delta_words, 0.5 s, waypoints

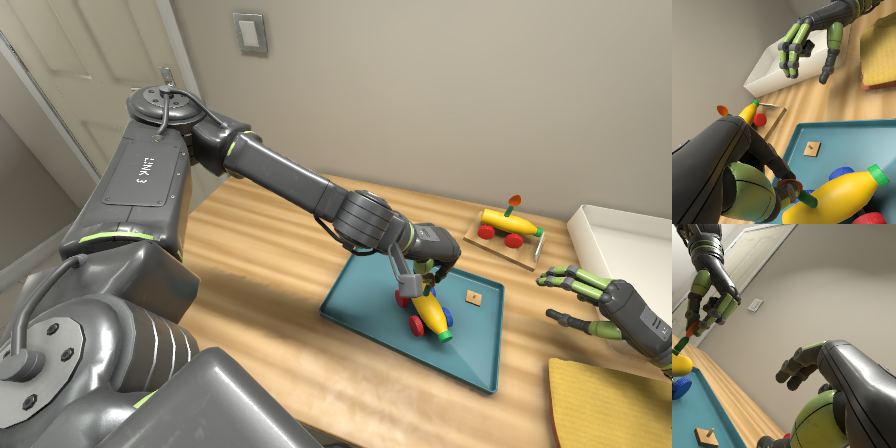R 378 438 267, -50 57 65, -35 -82 45, 56, tips 15 11 124, 24 82 125, 7 82 125, -10 40 66, -22 39 60. L 176 426 300, 20 98 6, -94 21 -27, 0, tips 15 -41 124, 17 -53 126, 6 -45 63, -10 -43 56, -22 -42 51. Base. Camera 1349, 0 69 72, 100 0 0

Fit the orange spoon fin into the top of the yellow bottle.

R right 0 open 1t500500500m500500500r500500500l500500500 L left 6 up 29 near 1 tipaway 0 open 15t500515500i499485499m500501506r500502505l500502505 B500500500
